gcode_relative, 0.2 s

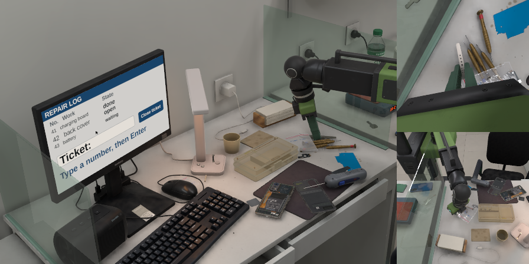R 212 -564 15, -24 17 -96, 70 71 -5, 11. Camera 1571 524 1010, -54 -68 -49, -76 64 -5

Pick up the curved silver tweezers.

G91 G1 X0.0 Y0.0 Z0.9 A0.0 B0.0 C0.0 S8.2
